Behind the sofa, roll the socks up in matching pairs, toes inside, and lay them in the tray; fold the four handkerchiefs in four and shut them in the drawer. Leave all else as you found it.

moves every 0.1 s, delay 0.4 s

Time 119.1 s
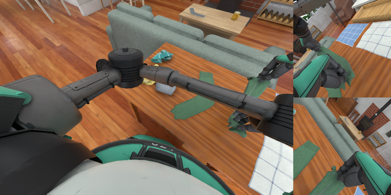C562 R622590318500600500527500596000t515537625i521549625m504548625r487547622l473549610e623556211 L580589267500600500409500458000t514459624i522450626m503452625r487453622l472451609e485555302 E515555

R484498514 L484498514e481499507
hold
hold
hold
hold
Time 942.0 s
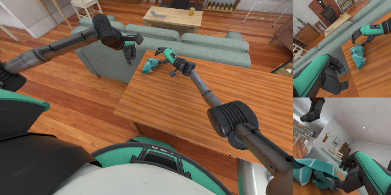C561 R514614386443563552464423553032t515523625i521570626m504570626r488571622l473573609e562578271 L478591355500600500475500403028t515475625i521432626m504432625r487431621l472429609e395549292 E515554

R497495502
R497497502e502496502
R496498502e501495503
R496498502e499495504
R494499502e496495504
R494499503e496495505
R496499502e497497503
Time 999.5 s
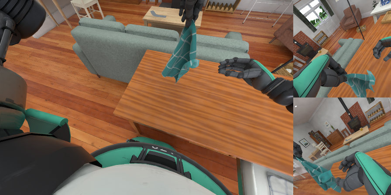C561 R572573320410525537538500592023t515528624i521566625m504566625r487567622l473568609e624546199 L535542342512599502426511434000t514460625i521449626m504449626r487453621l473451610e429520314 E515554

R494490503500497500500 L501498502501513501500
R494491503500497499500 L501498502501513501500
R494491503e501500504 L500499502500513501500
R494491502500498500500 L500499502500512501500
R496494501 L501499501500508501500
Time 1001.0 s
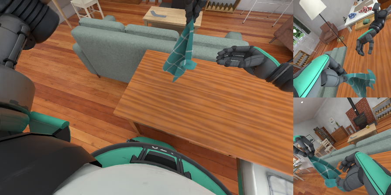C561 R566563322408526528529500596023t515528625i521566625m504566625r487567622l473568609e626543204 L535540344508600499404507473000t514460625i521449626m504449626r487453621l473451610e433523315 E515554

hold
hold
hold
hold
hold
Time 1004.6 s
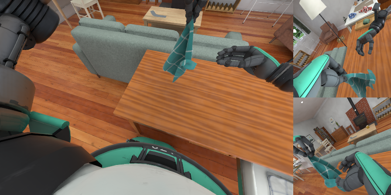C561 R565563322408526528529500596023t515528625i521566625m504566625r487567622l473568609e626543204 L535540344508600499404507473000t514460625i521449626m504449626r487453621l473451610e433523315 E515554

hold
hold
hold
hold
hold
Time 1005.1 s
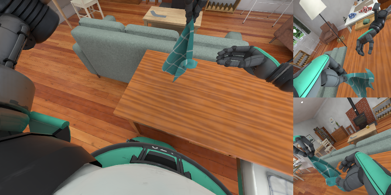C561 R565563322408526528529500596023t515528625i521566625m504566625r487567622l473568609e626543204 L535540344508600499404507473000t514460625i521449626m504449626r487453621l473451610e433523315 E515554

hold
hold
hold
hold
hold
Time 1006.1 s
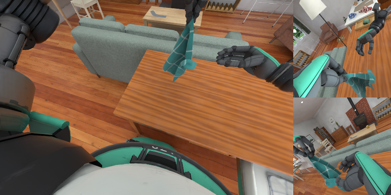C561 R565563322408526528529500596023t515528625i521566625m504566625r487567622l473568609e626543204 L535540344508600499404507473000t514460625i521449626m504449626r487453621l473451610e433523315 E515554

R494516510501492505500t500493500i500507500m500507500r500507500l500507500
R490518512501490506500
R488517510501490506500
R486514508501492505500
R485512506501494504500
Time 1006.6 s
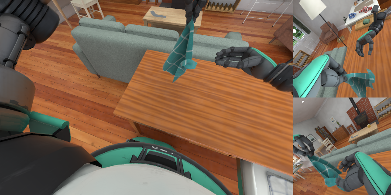C561 R565565323407525526527500596025t515527625i521567625m504567625r487567622l473569609e626546205 L535540344508600499404507473000t514460625i521449626m504449626r487453621l473451610e433523315 E515554

R482510503501496502500
R481508500
R488504499
hold
hold
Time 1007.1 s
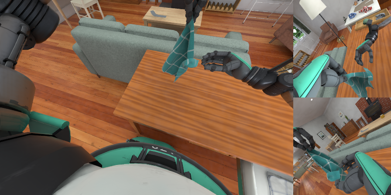C561 R558573327402515511511500599037t515521625i521573625m504573625r487573622l473575609e619566214 L535540344508600499404507473000t514460625i521449626m504449626r487453621l473451610e433523315 E515554

hold
hold
hold
hold
hold
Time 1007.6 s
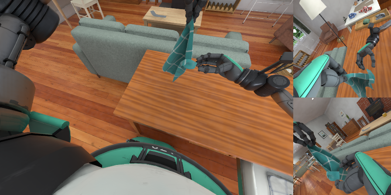C561 R553575327401514509509500600037t515521625i521573625m504573625r487573622l473575609e617569216 L535540344508600499404507473000t514460625i521449626m504449626r487453621l473451610e433523315 E515554

R494500500
R489501501500501501500
R486501502
R487502501
R492501500
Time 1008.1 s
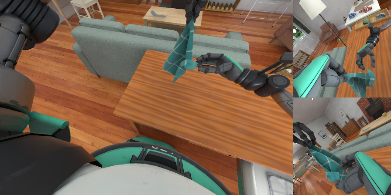C561 R553575327402515509509500600037t515521625i521573625m504573625r487573622l473575609e617568216 L535540344508600499404507473000t514460625i521449626m504449626r487453621l473451610e433523315 E515554

R497500500
hold
hold
hold
hold
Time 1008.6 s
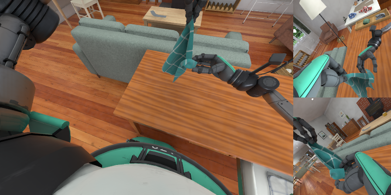C561 R547576327401514510510500599037t515521625i521573625m504573625r487573622l473575609e617570217 L535540344508600499404507473000t514460625i521449626m504449626r487453621l473451610e433523315 E515554

hold
hold
hold
hold
hold
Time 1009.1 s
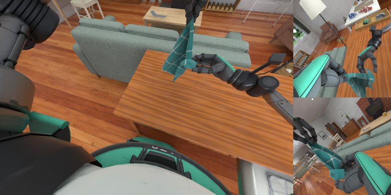C561 R547575328401514510510500599037t515521625i521573625m504573625r487573622l473575609e617570217 L535540344508600499404507473000t514460625i521449626m504449626r487453621l473451610e433523315 E515554

hold
hold
hold
hold
hold
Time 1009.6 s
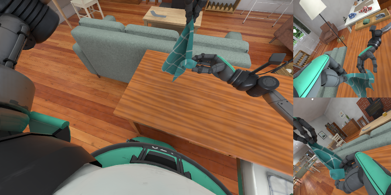C561 R547576328401514510510500599037t515521625i521573625m504573625r487573622l473575609e617570217 L535540344508600499404507473000t514460625i521449626m504449626r487453621l473451610e433523315 E515554

hold
hold
hold
hold
hold
hold
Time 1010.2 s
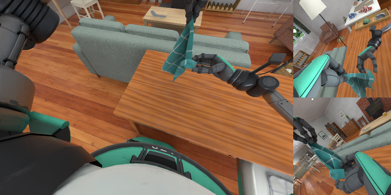C561 R547576328401514510510500599037t515521625i521573625m504573625r487573622l473575609e617570217 L535540344508600499404507473000t514460625i521449626m504449626r487453621l473451610e433523315 E515554

Rt500505500i500496500m500496500r500496500l500496500
Rt500506500i500495500m500495500r500495500l500495500
R500500500t500506500r500495500l500495500
Rt500505500i500495500m500495500r500495500l500495500
Rt500505500i500495500m500495500r500495500l500495500
Rt500505500i500495500m500495500r500495500l500495500
R500500499t500504500i500495500m500495500r500495500l500495500
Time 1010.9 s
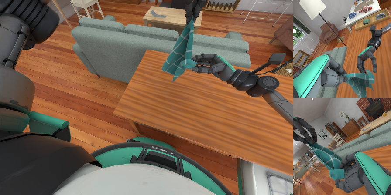C561 R547576328401514510510500599031t515524625i521570625m504570625r487570622l473572609e617570217 L535540344508600499404507473000t514460625i521449626m504449626r487453621l473451610e433523315 E515554

Rt500505500i500495500m500495500r500495500l500495500
Rt500505500i500495500m500495500r500494500l500495500
Rt500505500i500495500m500495500r500494500l500495500
Rt500505500i500495500m500495500r500494500l500495500
Rt500505500i500495500m500495500r500494500l500495500
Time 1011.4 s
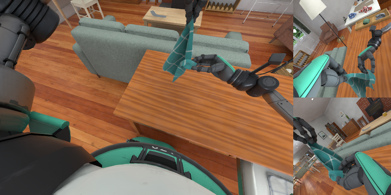C561 R547576328401514510510500599017t515531625i521563625m504563625r487564622l473566609e617570217 L535540344508600499404507473000t514460625i521449626m504449626r487453621l473451610e433523315 E515554

Rt500505500i500494500m500495500r500494500l500495500
Rt500506500i500494500m500495500r500494500l500495500
Rt500507500i500494499m500495500r500495500l500495500
Ri500493498m500494500l500495500
Rt501508497i499494498m500498499
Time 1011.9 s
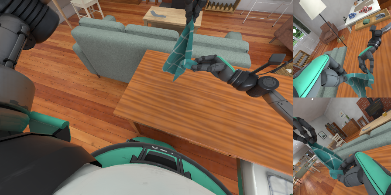C561 R547576327401514510510500599001t515539625i521555626m504555625r487554622l472557609e617570217 L535540344508600499404507473000t514460625i521449626m504449626r487453621l473451610e433523315 E515554

Rt502517494i498489496m500494497
Rt502524491i498486494m501493496
Rt503525491i498485494
hold
R500500500i498487495m500492496
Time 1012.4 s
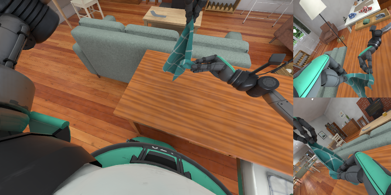C561 R547576327401514510510500599000t514540626i522552626m504551627r487548622l472550609e617570217 L535540344508600499404507473000t514460625i521449626m504449626r487453621l473451610e433523315 E515554

hold
R500501500
hold
hold
R499500499
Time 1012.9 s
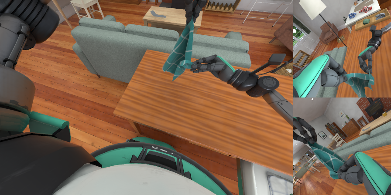C561 R547576327401514510510500599000t513542625i520550626m504551626r487547622l472549609e617570217 L535540344508600499404507473000t514460625i521449626m504449626r487453621l473451610e433523315 E515554

hold
R500501499
hold
hold
R500500500
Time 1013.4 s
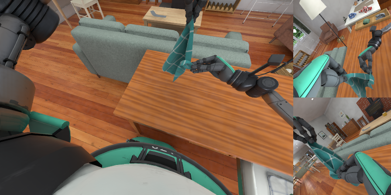C561 R547576327401514510510500599000t513542625i524549625m503551626r487547622l472549609e616570217 L535540344508600499404507473000t514460625i521449626m504449626r487453621l473451610e433523315 E515554

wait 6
R498500499507499499500e496506499
R497499498514499497500
R498500497517499496500
R498500497517499497500
R498500498517499497500
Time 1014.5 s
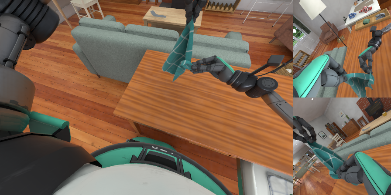C561 R547577327401514510510499599000t513542625i524549625m503551626r487547622l472549609e616570217 L535540344508600499404507473000t514460625i521449626m504449626r487453621l473451610e433523315 E515554

R498500498517499497500
R498501498517499497500
R498501498517499497500
R498500498517499497500
R499500499517499497500
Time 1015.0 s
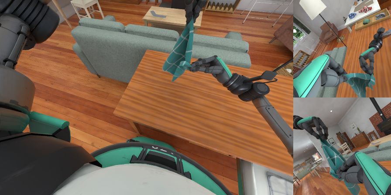C561 R546577326402516513507468594000t513543625i523548625m503551626r487547622l472549609e608581215 L535540344508600499404507473000t514460625i521449626m504449626r487453621l473451610e433523315 E515554

R499501499517499496500
R499501499517498496500
R499501499517498496500e488507509
R499501499517498495500
R499501499516498495500
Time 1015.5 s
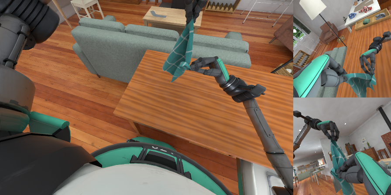C561 R546577325403517517504440580000t513543625i523548625m503551626r487547622l472549609e597591216 L535540344508600499404507473000t514460625i521449626m504449626r487453621l473451610e433523315 E515554

R499501499516498495500
R499502500516499494500
R499502500517499494500
R499503499517498494500
R499503499516498494500
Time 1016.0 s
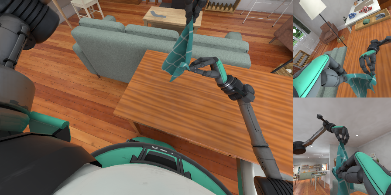C561 R545578325404520520495419558000t512543625i523548625m503551626r487547622l472549609e590595221 L535541344508600499404507473000t514460625i521449626m504449626r487453621l473451610e433524315 E515554

R500503500516498494500
R500503500516498495500
R500503499516498495500e500498511
R499503499515499495500
R500502500510499496500
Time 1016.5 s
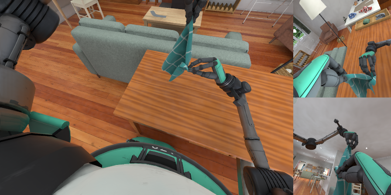C561 R545580325406523524485406531000t512544625i523548625m503551627r487547622l472549609e586597226 L535541344508600499404507473000t514460625i521449626m504449626r487453621l473451610e433523315 E515554

hold
hold
hold
hold
hold
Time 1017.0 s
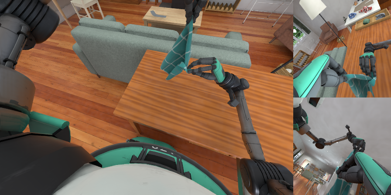C561 R545582325407524528477403507000t512544625i523548625m503552627r487547622l472549609e585596232 L535540344508600499404507473000t514460625i521449626m504449626r487453621l473451610e433523315 E515554

hold
hold
hold
hold
hold
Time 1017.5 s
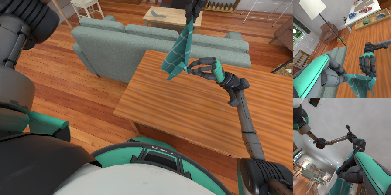C561 R545582325407524528477403507000t512544625i523548625m503552627r487547622l472549609e585596232 L535540344508600499404507473000t514460625i521449626m504449626r487453621l473451610e433523315 E515554

hold
hold
R500500499501500499500
R500501500505499495500
R500503501509498491500
R500503501511497488500
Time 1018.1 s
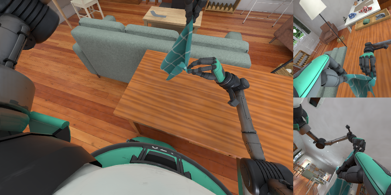C561 R545582325407524528477403507000t512544625i523548625m503552627r487547622l472549609e585596232 L535540344508600499404507473000t514460625i521449626m504449626r487453621l473451610e433523315 E515554

R500503501512497488500
R500503501512497488500
R500504502512497487500
R500503502512496487500
R501503502511496487500
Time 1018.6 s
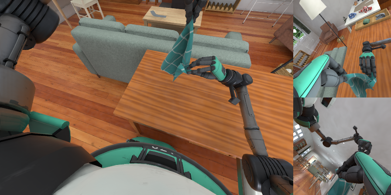C561 R545583325410533528464407494000t512544625i523548625m503552627r487547622l472549609e586594235 L535540344508600499404507473000t514460625i521449626m504449626r487453621l473451610e433523315 E515554

R501503502510495487500
R500503502510494487500
R500503503509494487500m502490496
R500503503509494487500
R501503503509494487500
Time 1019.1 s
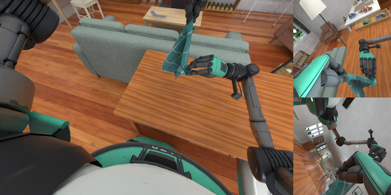C561 R545586326416545531447419474000t512544625i523548625m503552627r487547622l472549609e590590240 L535540344508600499404507473000t514460625i521449626m504449626r487453621l473451610e433523315 E515554

R501503503509495488500e508489509
R500502502506497492500
hold
hold
R500500500
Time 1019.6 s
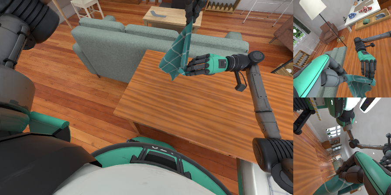C561 R546588328426559532433442453000t512544625i523548625m504553628r487547622l472549609e593586246 L535541344508600499404507473000t514460625i521449626m504449625r487453621l473451610e433523315 E515554

hold
hold
hold
hold
hold
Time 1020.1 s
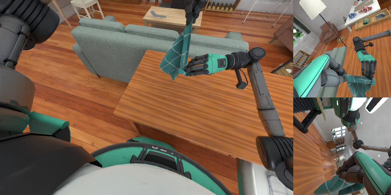C561 R546589329428561533432447450000t511545625i523548625m504553628r487547622l472549609e594584247 L535541344508600499404507473000t514460625i521449626m504449625r487453621l473451610e433524315 E515554

hold
hold
hold
hold
hold
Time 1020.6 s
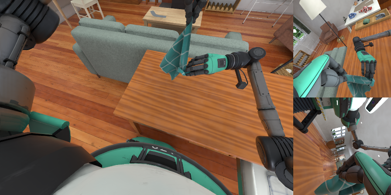C561 R546589329428561533432447450000t511545625i523548625m504553628r487547622l472549609e594584247 L535541344508600499404507473000t514460625i521449626m504449625r487453621l473451610e433524315 E515554

hold
hold
hold
hold
hold
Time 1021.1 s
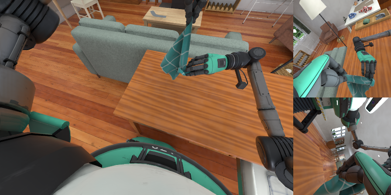C561 R546589329428561533432447450000t512545625i523548625m504553628r487547622l472549609e594584247 L535541344508600499404507473000t514460625i521449626m504449625r487453621l473451610e433524315 E515554

hold
hold
hold
hold
hold
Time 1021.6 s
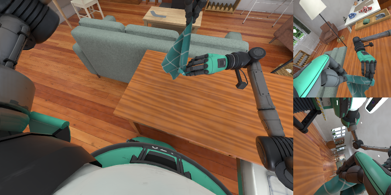C561 R546589329428561533432447450000t511545625i523548625m504553628r487547622l472549609e594584247 L535541344508600499404507473000t514460625i521449626m504449625r487453621l473451610e433524315 E515554

hold
hold
hold
hold
hold
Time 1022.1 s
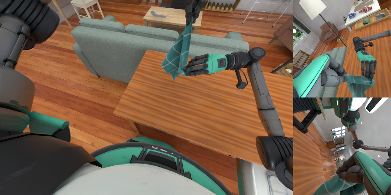C561 R546589329428561533432447450000t511544625i523548625m504553628r487547622l472549609e594584247 L535541344508600499404507473000t514460625i521449626m504449625r487453621l473451610e433524315 E515554

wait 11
R499498502
R498497504
R498497505
R499497505
hold
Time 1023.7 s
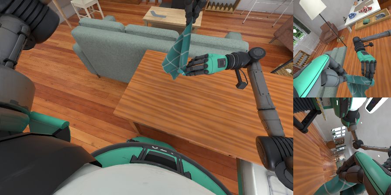C561 R546589329428561533432447450000t511544625i523548625m504553628r487547622l472549609e594584247 L535541344508600499404507473000t514460625i521449626m504449625r487453621l473451610e433524315 E515554

hold
hold
hold
hold
hold
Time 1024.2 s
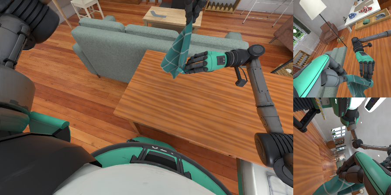C561 R545587331428562533432447450000t511544625i523548625m504553628r487547622l472549609e593583250 L535541344508600499404507473000t514460625i521449626m504449626r487453621l473451610e433524315 E515554

hold
R500499500t505518494i497492497m501491495r500501500l500501500
Rt504505498i498502500m500500497r500507500l497508501
R501498500t504488500i499514501m500512499r499517500l499516501
R501498499t504483500i499516501m501513498r499519500l500517500
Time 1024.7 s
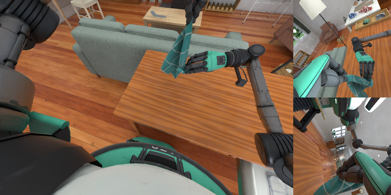C561 R545587331428562533432447450000t511544625i523548625m504553628r487547622l472549609e593583250 L535541344508600499404507473000t514460625i521449626m504449626r487453621l473451610e433524315 E515554

R501498499t504478499i499517500m501513498r501514500l501512499
R501499499t501486499i499511499m500506498r501508500l501507499
R502498500t500494500i499505499m500502499r501503500l501504500
Rl501503500
hold
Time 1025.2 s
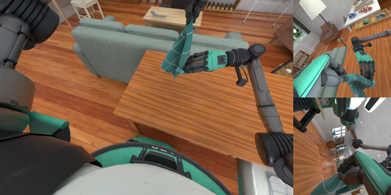C561 R546587331428562533432447450008t514537625i522558626m504563627r486561622l471563610e594583250 L535541344508600499404507473000t514460625i521449626m504449626r487453621l473451610e433524315 E515554

R500500499t500501500
hold
hold
hold
hold
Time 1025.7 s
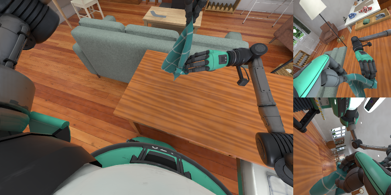C561 R546586331428562533432447450029t515524624i521568625m504569625r488569622l473571609e594582250 L535541344508600499404507473000t514460625i521449626m504449626r487453621l473451610e433524315 E515554

hold
hold
R512496494
R523493489
R522493489498501502500
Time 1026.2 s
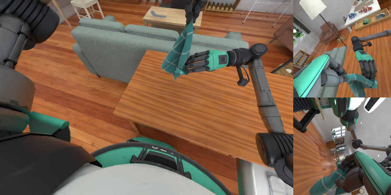C561 R546586330428562533432447450029t515525624i521568625m504569625r488569622l473571609e594582250 L535541344508600499404507473000t514460625i521449626m504449626r487453621l473451610e433524315 E515554

R515496493495503504500
R510499496491505506500
R508500498488507508500
R506501499487508509500
R505501499486508510500
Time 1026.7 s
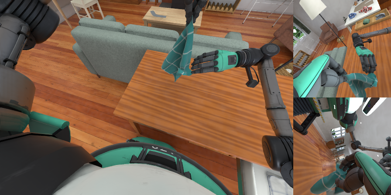C561 R553584327428561533432446451029t515525624i521568625m504569625r488569622l473571609e597582247 L535541344508600499404507473000t514460625i521449626m504449626r487453621l473451610e433524315 E515554

R505501498486508510500
R505501498487508510500
R504502499487508509500
R503501499487508509500
R502502499486508509500e500506484
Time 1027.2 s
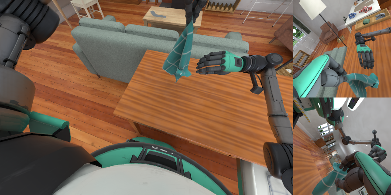C561 R557584326423557529436428473029t515525624i521568625m504569625r488569622l473571609e597584242 L535541344508600499404507473000t514460625i521449626m504449626r487453621l473451610e433524315 E515554

R502502499487509510500
R502502499487509510500
R502501499487508510500
R501502499487508510500
R500502499486508509500
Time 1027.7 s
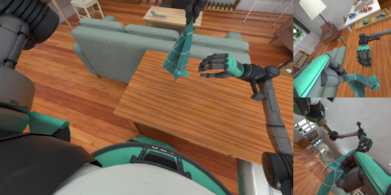C561 R559585325418551527448415502029t515525624i521568625m504569625r488569622l473571609e596588235 L535541344508600499404507473000t514460625i521449626m504449626r487453621l473451610e433524315 E515554

R500502500486507509500
R501501500486506509500
R500501500485506508500e503499486
R500502500484505508500
R500502500484504508500
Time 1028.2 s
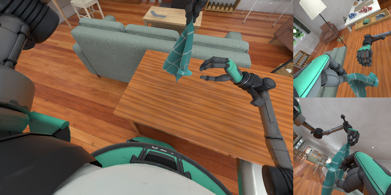C561 R560586325414543528466411531029t515525624i521568625m504569625r488569622l473571609e595591226 L535540344508600499404507473000t514460625i521449626m504449626r487453621l473451610e433523315 E515554

R500501501484504508500
R500501501484505507500
R500502501484505507500
R500502501484505508500
R501501501484505508500
